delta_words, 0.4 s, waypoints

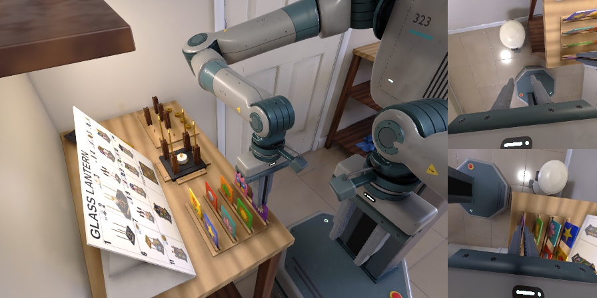R 90 554 430, 0 100 0, -88 0 -48, 7. L 224 451 249, 0 100 0, -50 0 86, 46. Base. Camera 630, 0 66 75, 100 1 0

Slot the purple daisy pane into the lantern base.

R up 11 tipaway 0 close 7 L right 0 tipaway 0 B500500500
